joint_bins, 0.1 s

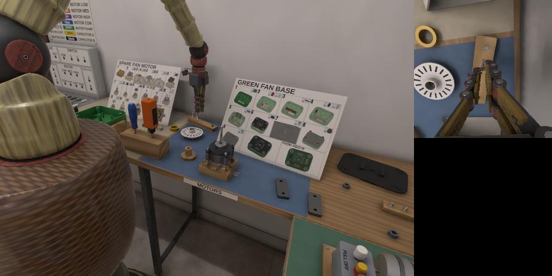R joints 10 39 30 66 0 44 92, 713 -116 88, 0 0 -100, 98 -19 0, 8. Torso joints 287. Base. Camera -242 -489 484, 83 28 -48, 33 -94 3

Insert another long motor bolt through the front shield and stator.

129 124 128 131 128 130 122 11 128 128 128 128
